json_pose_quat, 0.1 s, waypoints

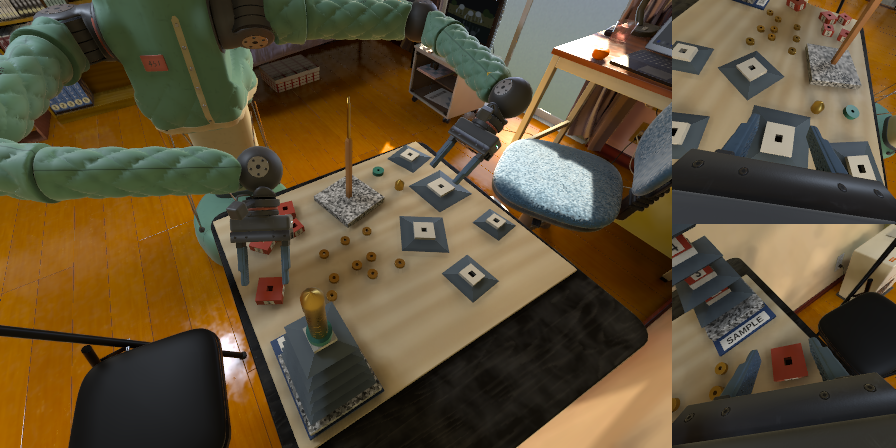R 818 212 810, 73 -12 -67, -17 -99 0, 68. L 612 670 818, 28 -69 -67, -93 -37 0, 66. Camera 1132 310 1319, -63 9 -77, 19 98 -4
{"right": {"position": [0.818, 0.212, 0.810], "rotation": [0.033, 0.912, -0.077, 0.402], "gripper": 0.068}, "left": {"position": [0.612, 0.670, 0.818], "rotation": [0.227, 0.757, -0.513, 0.335], "gripper": 0.066}}

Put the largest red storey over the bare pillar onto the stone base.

{"right": {"position": [0.818, 0.212, 0.795]}, "left": {"rotation": [0.227, 0.756, -0.511, 0.340]}}
